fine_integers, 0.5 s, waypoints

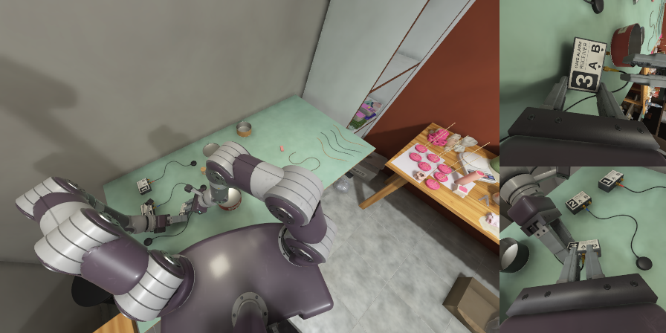R 353 183 108, 22 72 -66, 95 -30 -1, 16. L 325 238 49, 16 -69 -70, -29 -71 64, 54. Base. Camera 11 -15 844, 54 -15 -83, -26 -97 0
35262,18337,10751,-20068,-14632,-9047,1596,32538,23792,4859,23604,-2754,3344,5426,0,0,0

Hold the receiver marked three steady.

35373,18470,10125,-20068,-14630,-9046,1596,32392,23861,4291,23584,-1999,3622,4438,2,-8,-5
